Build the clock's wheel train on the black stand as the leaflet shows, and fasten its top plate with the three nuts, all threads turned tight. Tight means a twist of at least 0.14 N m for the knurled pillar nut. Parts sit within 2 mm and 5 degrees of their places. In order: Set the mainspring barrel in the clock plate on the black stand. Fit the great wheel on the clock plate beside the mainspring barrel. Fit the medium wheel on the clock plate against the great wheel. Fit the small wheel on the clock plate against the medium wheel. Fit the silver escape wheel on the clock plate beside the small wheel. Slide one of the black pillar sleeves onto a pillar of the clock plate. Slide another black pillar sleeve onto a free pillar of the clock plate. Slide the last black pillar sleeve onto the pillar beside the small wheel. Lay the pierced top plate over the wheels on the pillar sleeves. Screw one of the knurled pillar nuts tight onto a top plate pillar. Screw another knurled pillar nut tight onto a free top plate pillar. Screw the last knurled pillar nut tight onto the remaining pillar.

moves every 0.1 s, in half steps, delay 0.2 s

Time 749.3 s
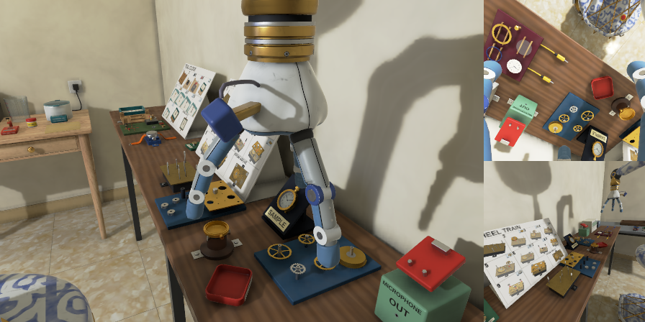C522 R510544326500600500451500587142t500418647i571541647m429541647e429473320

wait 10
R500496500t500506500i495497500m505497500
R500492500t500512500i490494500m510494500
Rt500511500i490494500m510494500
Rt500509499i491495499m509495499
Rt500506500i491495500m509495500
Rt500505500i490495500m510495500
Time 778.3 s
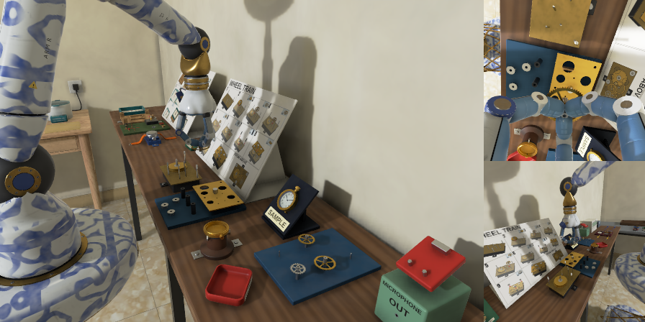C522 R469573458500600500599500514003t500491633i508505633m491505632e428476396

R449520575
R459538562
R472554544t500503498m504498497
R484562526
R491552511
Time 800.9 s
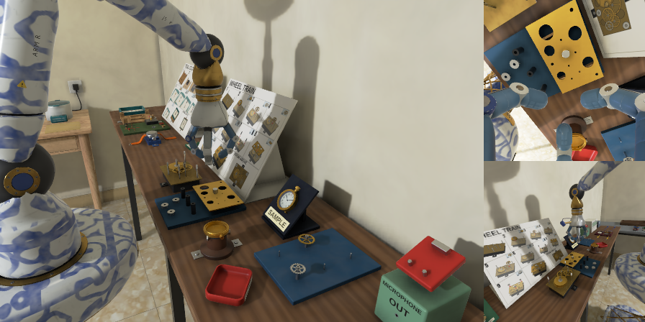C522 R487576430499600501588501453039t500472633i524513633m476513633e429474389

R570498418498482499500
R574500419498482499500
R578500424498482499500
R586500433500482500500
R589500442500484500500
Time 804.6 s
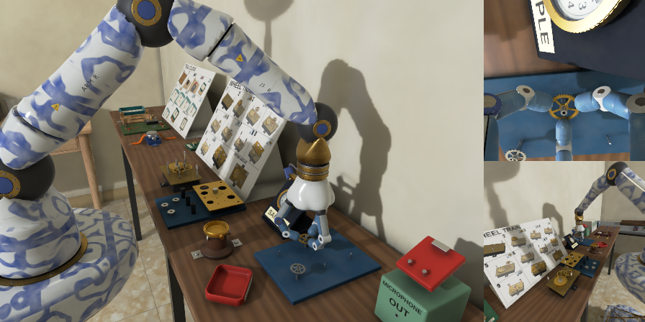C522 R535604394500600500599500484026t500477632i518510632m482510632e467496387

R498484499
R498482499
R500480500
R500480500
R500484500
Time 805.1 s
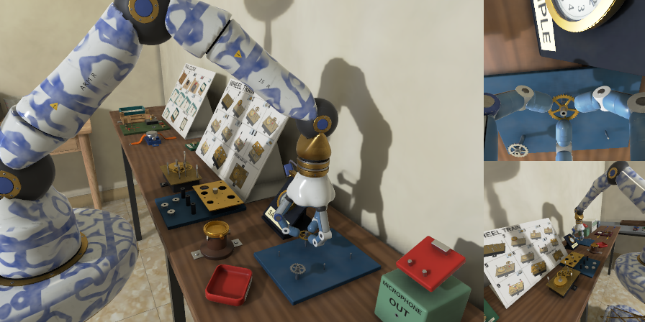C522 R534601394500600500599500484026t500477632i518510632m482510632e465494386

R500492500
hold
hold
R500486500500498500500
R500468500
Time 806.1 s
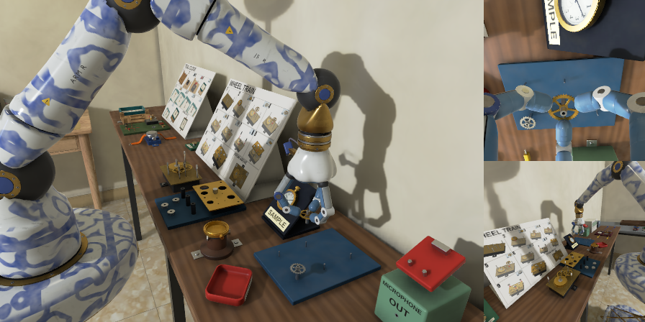C522 R534584394500600500599500488026t500477632i518510632m482510632e458488385

R440458523500492503500
R422478535500492503500
R408494546499492502500
R408500559499492502500
R416500571502492501500
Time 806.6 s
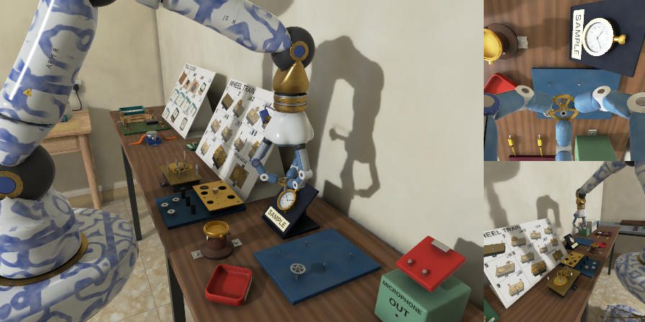C522 R518572401500600500600500496026t500477632i518510632m482510632e442478384

R422500579502492501500
R426500584500490503500
R432500586499490502500
R433500588500492500500
R432500589502492501500
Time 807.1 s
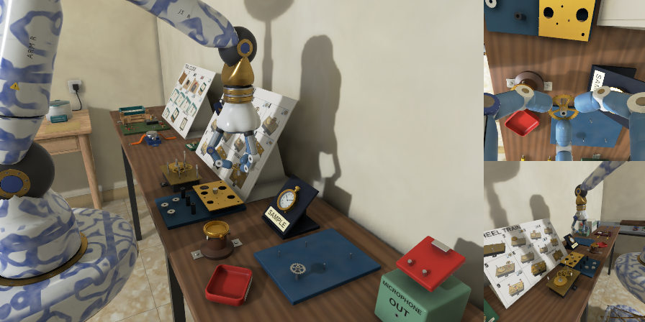C522 R495572421501600500600500504026t500477632i518510632m482510632e430474386

R433498588502492501500
R433500588502492501500
R433500588502492501500
R433500588502492501500
R435504586502492501500
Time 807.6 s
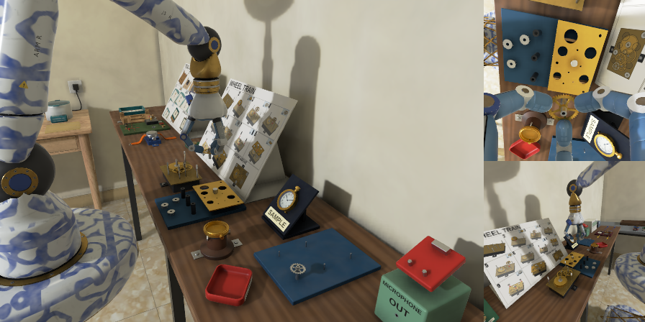C522 R477572445501600500599499512026t500477632i518510632m482510632e427474392

R439518577502492501500
R449534565500492500500
R465554546
R476564529502498501500
R489554514
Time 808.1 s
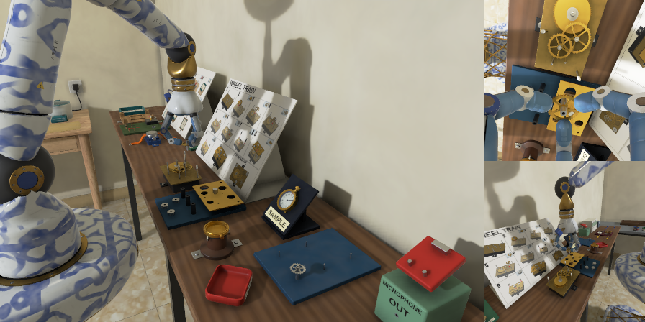C522 R461578466500600499598500519026t500477632i518510632m482510632e429478403

R497538503
R501518498
hold
hold
R500500500
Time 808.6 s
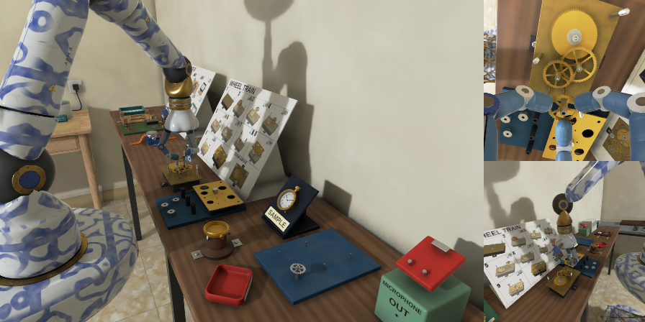C522 R458589469500600500598500519026t500477632i518510632m482510632e431480407

hold
hold
R501502498
R501504498
R501504498
R500506500
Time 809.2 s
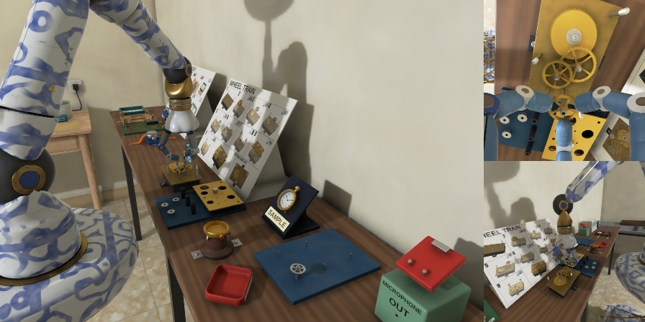C522 R459589468500600500598500519026t500477632i518510632m482510632e431481407

R500510500
R500508500
hold
R500500500
hold
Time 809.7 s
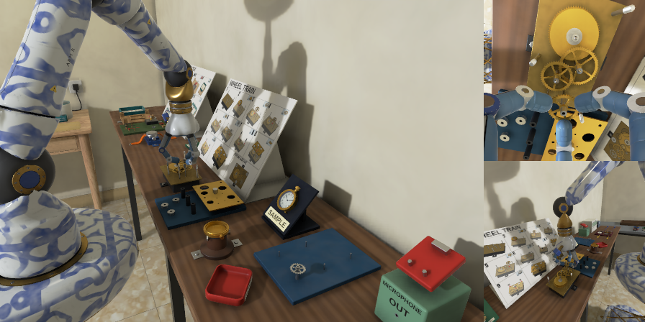C522 R459591468500600500598500519026t500477632i518510632m482510632e432481408

hold
R500506500
R500514500
R500520500
R500522500
R500520500
R500518500
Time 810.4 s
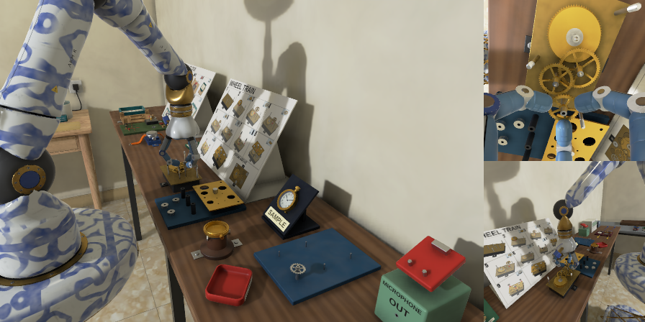C522 R459595468500600500598500519026t500477632i518510632m482510632e433482410

R500514500
R500510500
hold
hold
Ri499500500m501499500
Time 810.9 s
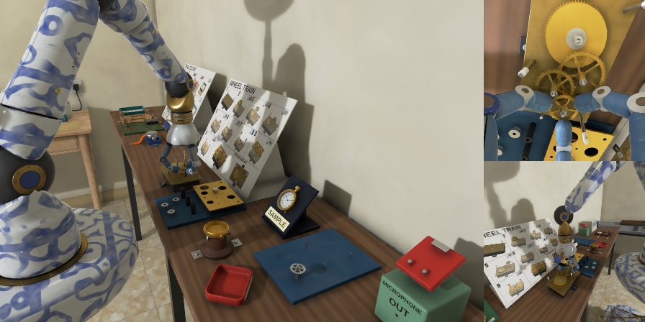C522 R459598469500600500598500519026t500477632i518510632m482510632e434483411

Rm501500500
Rt500499500i501500500m499500500
Rt500498500i501501500m499501500
Rt500497500i502501500m498501500
Rt500497500i503502500m497502500
Rt500499500
Rm498502500
R500498500i501501501
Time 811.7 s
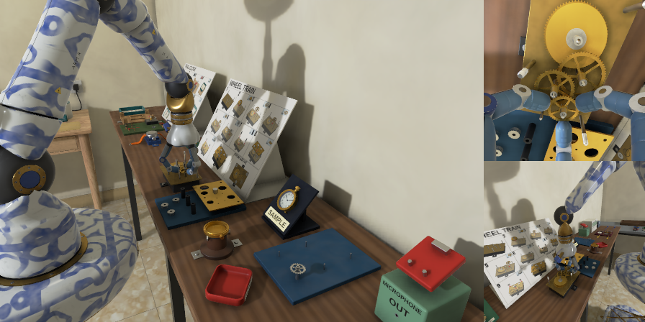C522 R459598469500600500598500519033t500474632i521511632m479511632e434484411

R500492500t500500501i501501501m499501501
R501482498
R501468498
R500458500
R500462500
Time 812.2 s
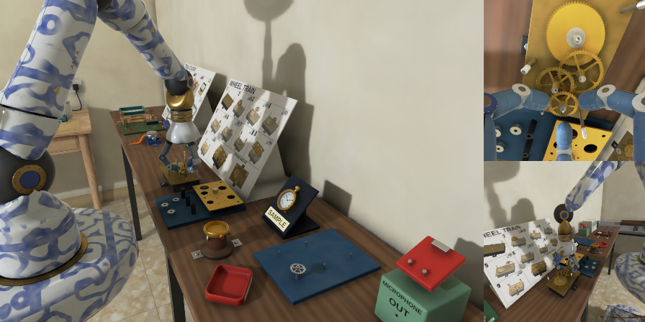C522 R459595468500600500598500519035t500474633i522512632m478513632e433482409

R500476500
R500488500
hold
hold
hold
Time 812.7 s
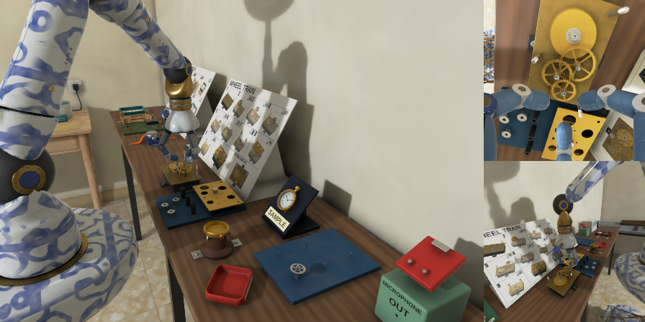C522 R459589468500600500598500519035t500474633i522512632m478513633e431480407

R500488500t500501500i499500500m501500500
R503474497
R507456488500498500500
R516446477
R529454459500498500500
R541470441500498500500
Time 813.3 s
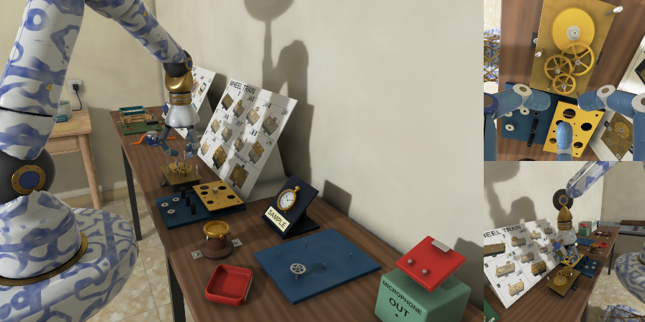C522 R460582467500600500598500520033t500475633i521512632m479513632e429478402

R549486424500498500500
R556496416500496500500
R560500412
R560500412497498500500
R560498412497498500500
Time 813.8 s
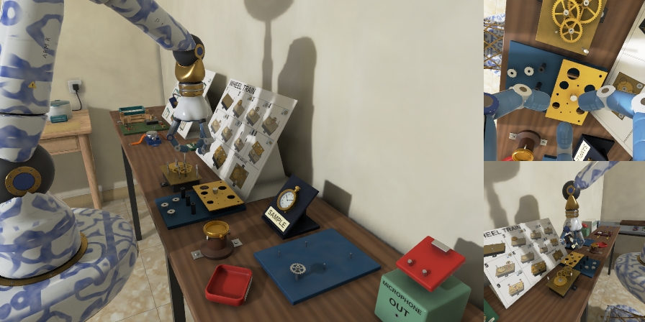C522 R473576448500600501597500523033t500475633i521512632m479513632e427474391

R560500412
R560500412498498499500
R560500412498496499500
R558500413
R560500412500498500500
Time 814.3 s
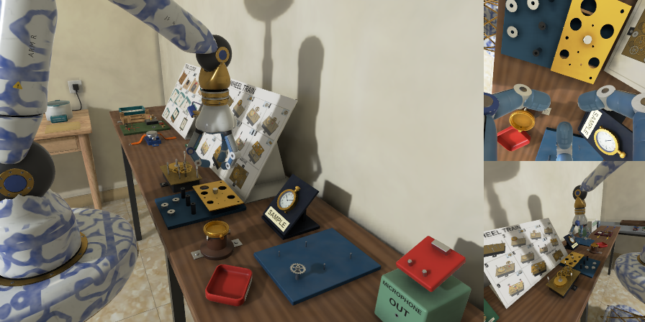C522 R489576424500600500597500525033t500475633i521512632m479513632e429474385

R560500412
R560500412498498499500
R560498412498498499500
R558500413498498499500
R558500413498498499500
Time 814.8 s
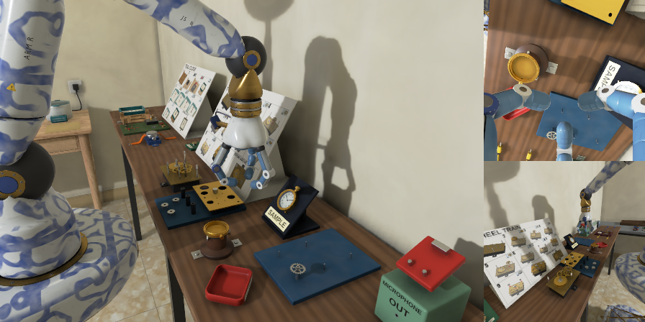C522 R508576397500600501596500527033t500475633i521512632m479513632e437476381

R558500413498498499500
R556500419498496499500
R550500430
R538504451
R526514472e526514485
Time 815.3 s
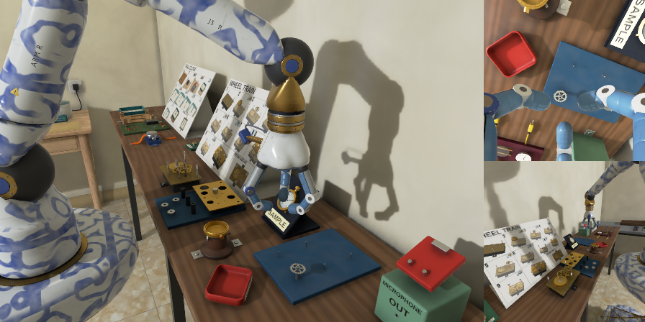C522 R523576375500600500595500530033t500475633i521512632m479513632e449481377

R515536489
R508558496
R503572500500500500500
R500574500
R500558500
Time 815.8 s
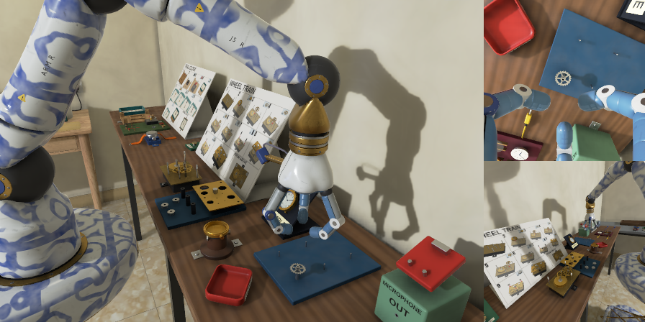C522 R527588371499600500595501530033t500475633i521512632m479513632e456485375

R500536500
R500516500
hold
hold
hold
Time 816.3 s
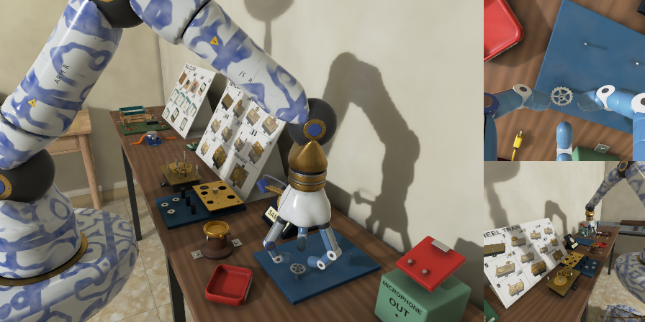C522 R527597371500600500596500530033t500475633i521512632m479513632e460488375

R498506499
R497512497
R497518497
R497520497
R498520499
R500516500
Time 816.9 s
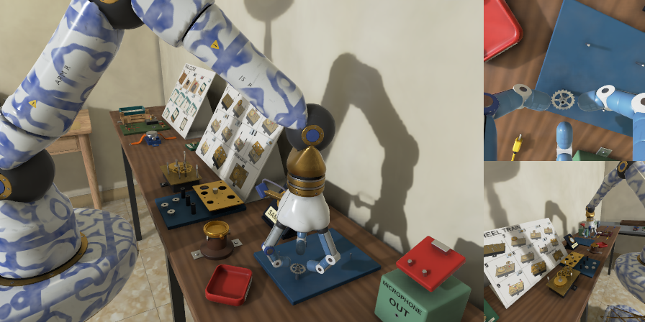C522 R527601371500600500596500530033t500475633i521512632m479513632e461489375

R500508500
hold
hold
Rt500505500i496498500m504497500
hold
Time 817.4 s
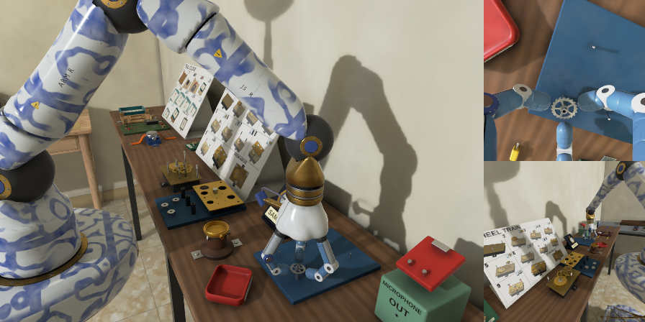C522 R527603370500600500596500530033t500475633i521512632m479513632e462490374

Ri496498500m504497500
Rt500503500i496497500m504498500
Rt500503500i496497500m504498500
Rt500503500i496497500m504498500
Rt500500499i499499499m501499499
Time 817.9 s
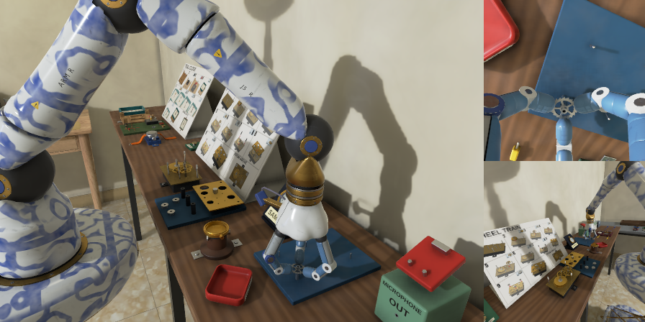C522 R527603371500600500596500530021t500481633i516509633m484509633e462490374

Rt500501498i497499498m503498498
R500498500
R500490500t500501499m503499498
R498484499
R498482499
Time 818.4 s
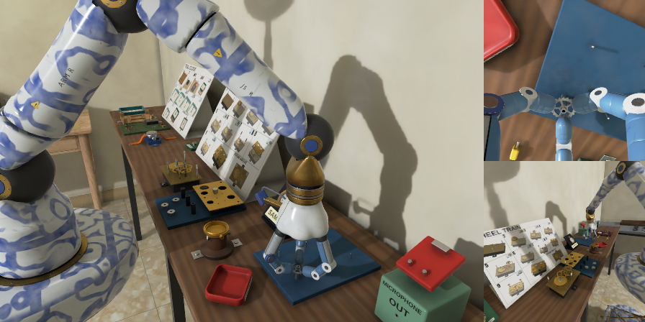C522 R527601371500600500596500530021t500481632i516509632m484509633e462490374

R500480500
R500480500
R500484500
R500492500
hold
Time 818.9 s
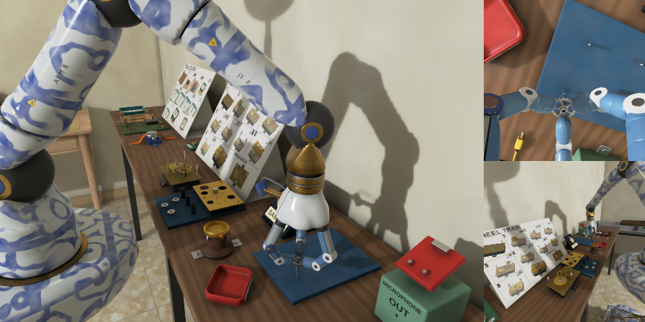C522 R527597371500600500596500530021t500481632i516509632m484509632e460488374

hold
R500488500
R500472500
R497448500
R497428503
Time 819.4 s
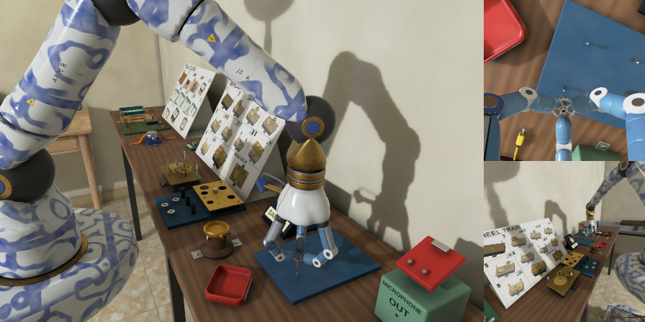C522 R527594371500600500596500530021t500481632i516509632m484509632e458487375

R491420511
R481424523
R469438541
R457454558
R446474572
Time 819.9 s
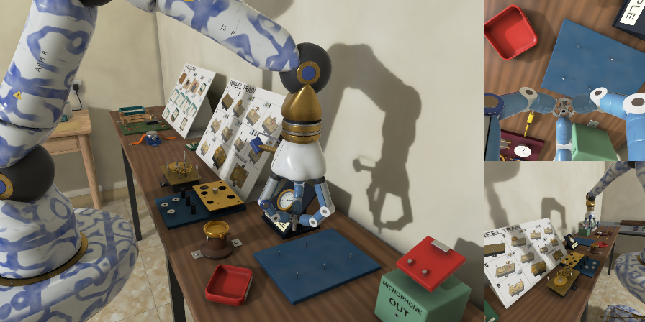C522 R522575376500600500595500530021t500481632i516509632m484509632e447480376

R437490583
R435498586
R436498584
R436500584
R435500586
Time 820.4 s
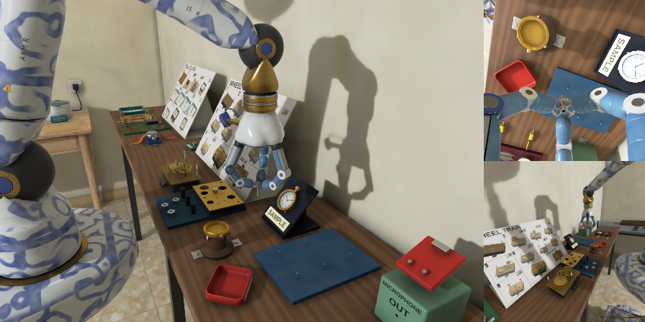C522 R506571398500600500595500530021t500481632i516509632m484509632e434474380

R436500587
R437500586
R436500584
R435500586
R436498584
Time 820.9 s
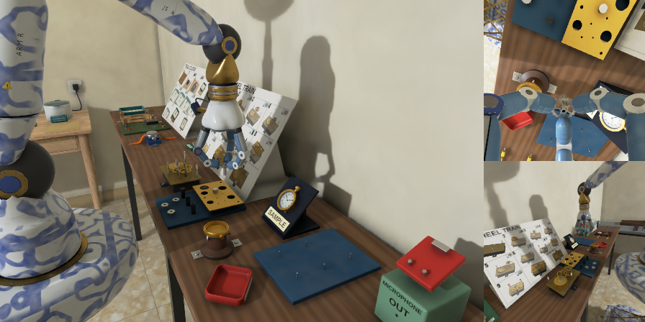C522 R488571421500600500596500530021t500481632i516509632m484509632e425473383

R436498584
R437500586
R436500587
R436502587
R437506583
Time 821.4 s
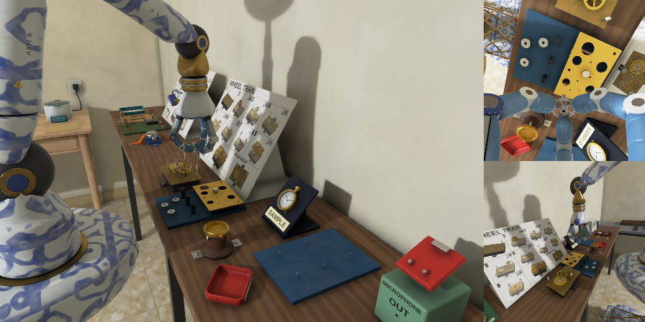C522 R468571447500600499596500530021t500481632i516509632m484509632e424473388

R445520574501500498500
R455536561
R469554544
R481564526
R491552511
